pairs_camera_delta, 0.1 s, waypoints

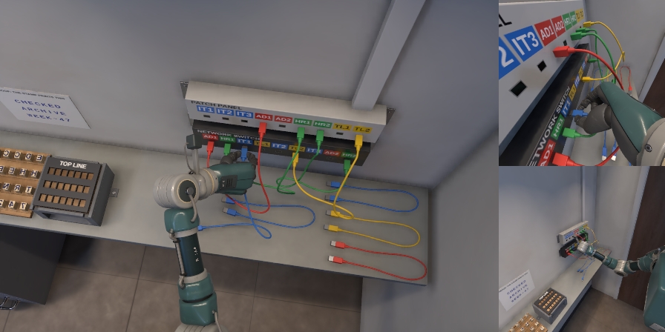R -14 -24 1106, 13 -41 90, 98 19 -5, 1, tips 14 36 124, 16 59 126, 6 45 63, -10 43 56, -22 42 51. Base. Camera 2076, 0 -38 -93

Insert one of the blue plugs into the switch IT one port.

position x=+0 y=-2 z=+3 rotation rx=+8.5 ry=+1.7 rz=+0.4 grip=-1 thumb thumb_x=+4 thumb_y=+17 thumb_z=-6 index index_x=+3 index_y=-17 index_z=-6 middle middle_x=+0 middle_y=+0 middle_z=+1 ring ring_x=+0 ring_y=+0 ring_z=+0 little little_x=+0 little_y=+0 little_z=+0 | base forward=+0 left=+0 turn_left=+0.0
